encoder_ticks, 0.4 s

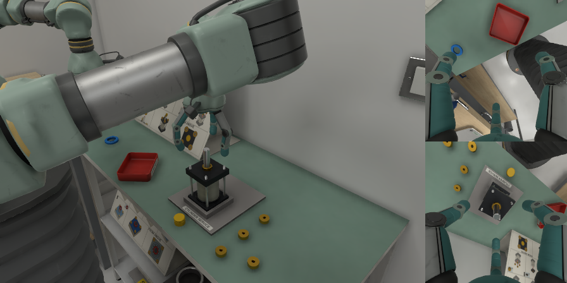R joints 105 25 -107 96 -105 93 130, 508 -102 197, -1 0 -100, 0 100 0, 103, tips 0 -59 147, 51 30 147, -52 29 146. L joints 105 54 -100 122 -115 106 -57, 411 254 223, 0 0 -100, 0 -100 0, 142, tips 0 82 147, 71 -41 147, -71 -41 147. Torso joints 386. Base. Camera 81 -571 566, 60 63 -50, 71 -70 -3
3238,2332,827,3143,849,3109,3529,103,0,-59,147,51,30,147,-52,29,146,3245,2668,915,3439,740,3258,1401,142,0,82,147,71,-41,147,-71,-41,147,386,0,0,2048

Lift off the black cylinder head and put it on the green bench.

3233,2315,832,3128,846,3111,3557,103,0,-60,146,51,30,146,-52,30,146,3245,2668,915,3439,740,3258,1401,142,0,82,147,71,-41,147,-71,-41,147,386,0,0,2048
